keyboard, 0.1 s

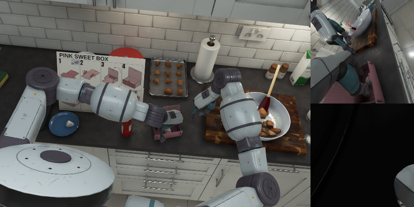R 329 1083 797, 37 91 18, -93 38 -2, 0, tips 44 96 117, 40 136 149, 8 50 80. L 145 1154 748, -13 96 26, -89 1 -46, 19, tips 21 -30 153, 23 -86 155, 9 -54 93. Camera 2121, 6 79 61, 100 -7 0

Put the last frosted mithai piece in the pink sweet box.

L> a3 r21 s1 z5 thumb 0 2 0 index 0 -2 0
